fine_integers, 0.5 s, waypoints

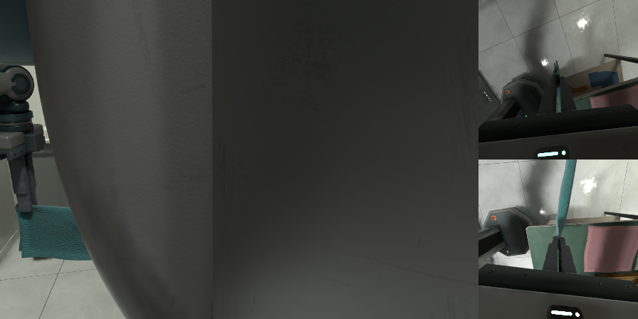R 588 136 210, 0 0 -100, 95 -30 0, 4. L 649 327 210, 0 0 -100, 95 -30 0, 9. Base. Camera -158 130 525, 90 -32 -28, -33 -94 2
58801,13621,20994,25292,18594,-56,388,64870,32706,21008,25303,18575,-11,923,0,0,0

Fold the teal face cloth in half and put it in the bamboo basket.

58839,13541,20979,25295,18556,57,0,64953,32568,20962,25307,18566,-62,629,1635,11588,-644
